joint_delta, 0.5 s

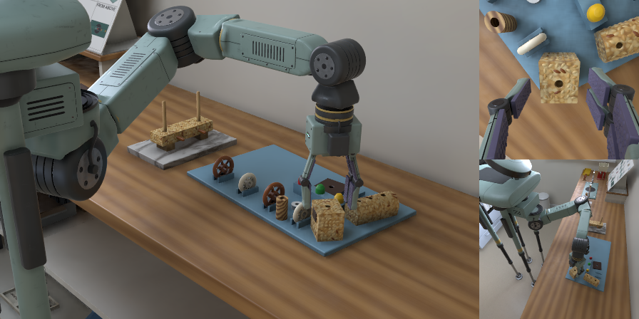R joints -28 111 82 109 67 91 -142, 614 -227 83, 0 0 -100, 86 -51 0, 66. Torso joints 618. Base. Camera -169 -967 632, 56 72 -41, 79 -62 1

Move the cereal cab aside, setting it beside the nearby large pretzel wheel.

R499496507505506494499500
